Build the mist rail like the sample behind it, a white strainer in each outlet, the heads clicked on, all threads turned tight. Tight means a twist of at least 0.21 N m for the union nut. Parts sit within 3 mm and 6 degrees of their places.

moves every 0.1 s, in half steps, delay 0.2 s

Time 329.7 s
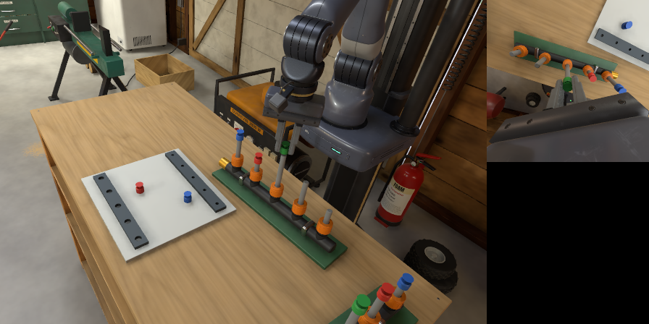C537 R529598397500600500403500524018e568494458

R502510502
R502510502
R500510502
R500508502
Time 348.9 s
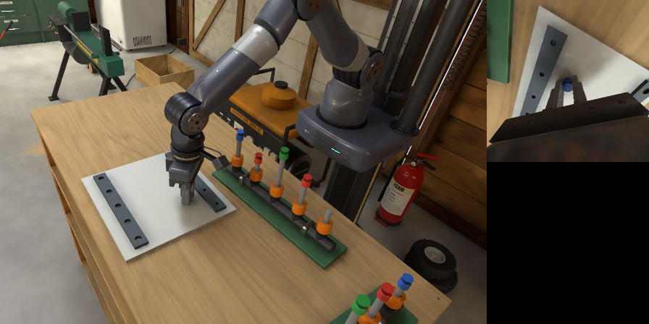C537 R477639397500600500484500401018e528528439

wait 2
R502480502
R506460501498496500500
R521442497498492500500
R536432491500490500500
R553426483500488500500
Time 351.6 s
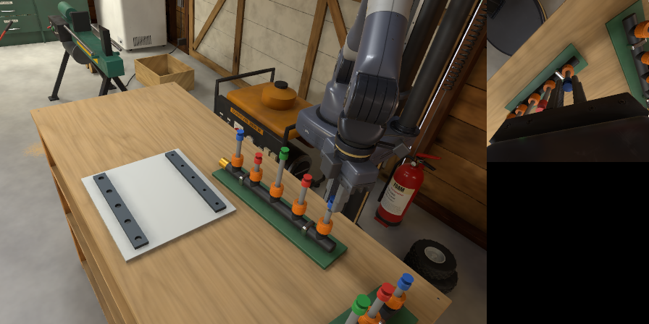C537 R554611372500600500530500405018e572503437

hold
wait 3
R497498504
hold
hold
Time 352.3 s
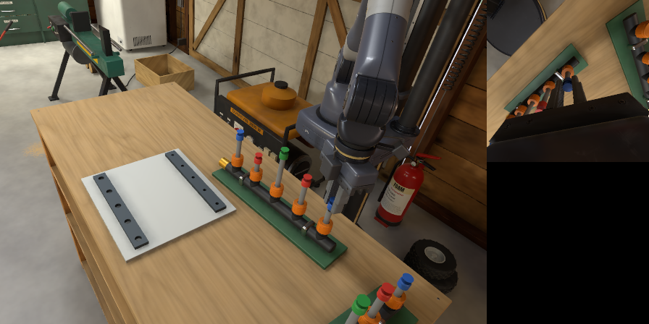C537 R554611372500600500530500405018e572503438

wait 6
R500502502
R502504502
R502508502
R500510502
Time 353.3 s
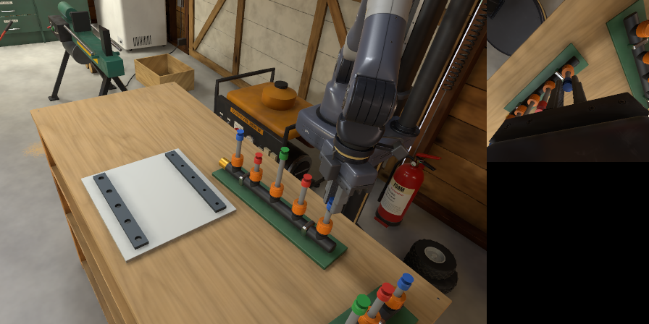C537 R554612372500600500530500405018e572503437

R500510502
R500506502
R502506502
hold
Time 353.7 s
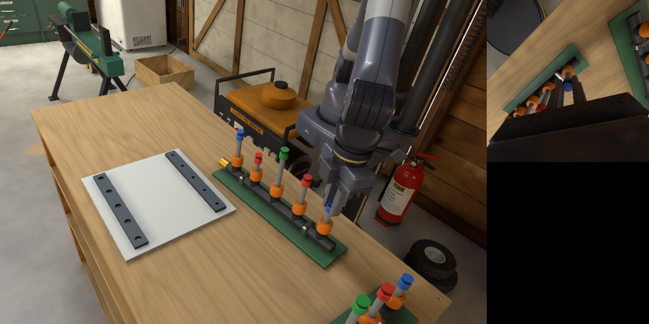C537 R554614372500600500530500405018e572504437

hold
R502512502
R502520502
R502528502
R502532502
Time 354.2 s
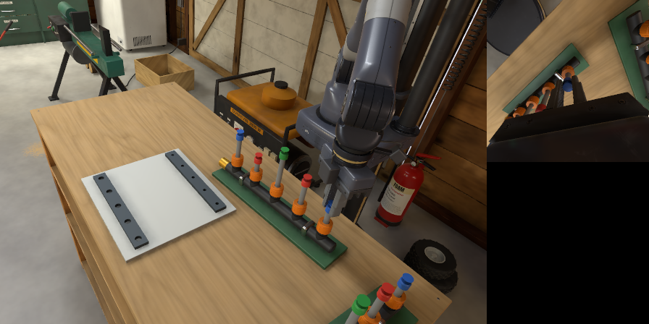C537 R554614372500600500530500405018e572504436

R502524502
hold
R502518502
R502512502
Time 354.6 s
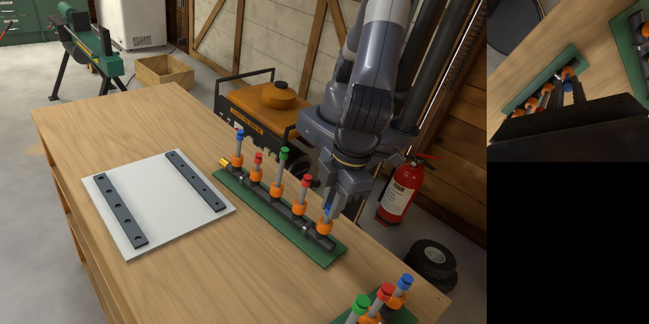C537 R554616372500600499530500405018e571505435

R502510502
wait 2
R502504502
R502498502
hold
R502496502
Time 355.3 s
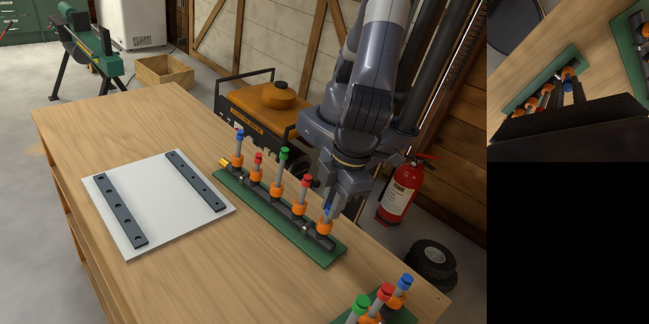C537 R554616372500600500530500405018e572505436

hold
hold
R502496502500500500514
hold
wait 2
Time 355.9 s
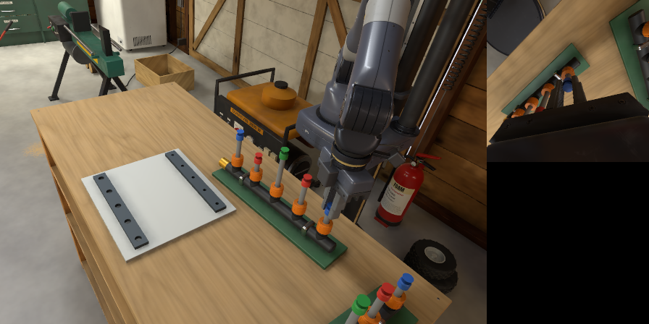C537 R554616372500600500530500405023e572505436

R500490502
R500472502
R501452508
R504432517
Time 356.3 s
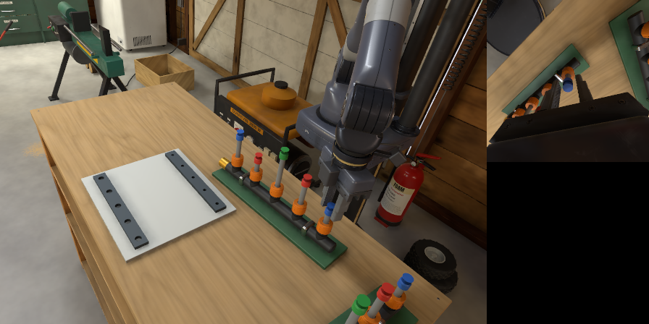C537 R554614372500600500530500405032e572504437

R506416529500500500528
R509406538
R510404544
R512404546
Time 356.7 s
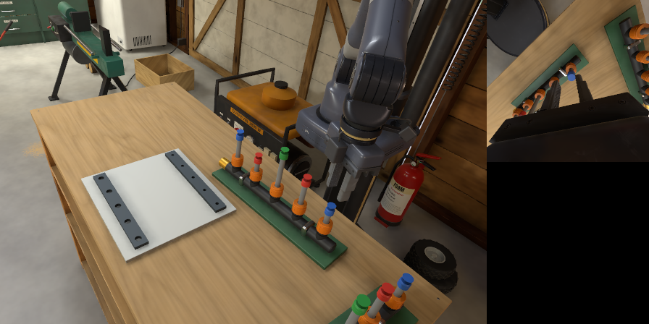C537 R555598376500600500530500405040e575497449

R512414544500500500500
R511430538
R508454529
R505478521
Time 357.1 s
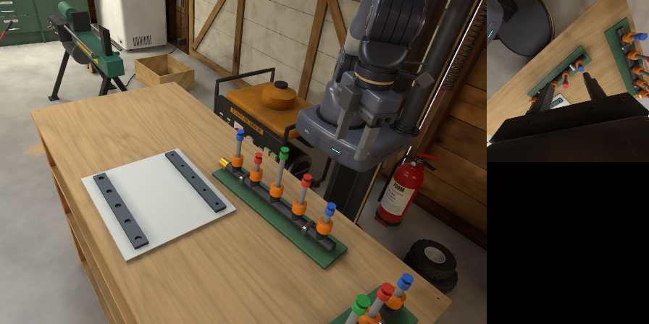C537 R558579385500600500530500405060e580491463

R502492512
hold
hold
hold
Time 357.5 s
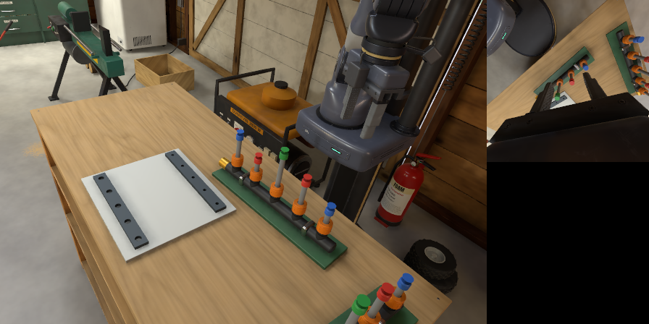C537 R559574389500600500530500405060e581490466

hold
hold
hold
hold
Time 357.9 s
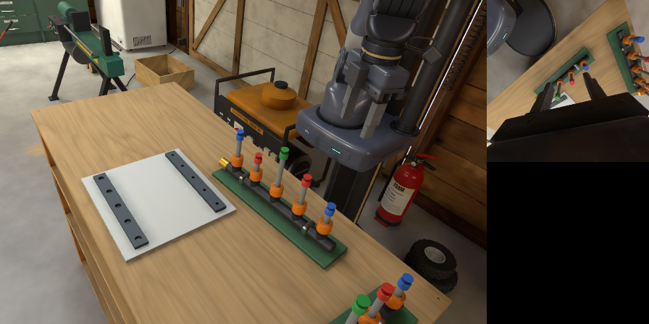C537 R559574389500600500530500405060e581490466

hold
hold
hold
hold
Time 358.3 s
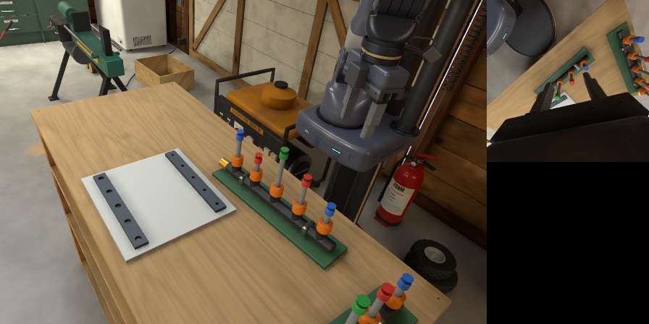C537 R559574389500600500530500405060e581490466

done
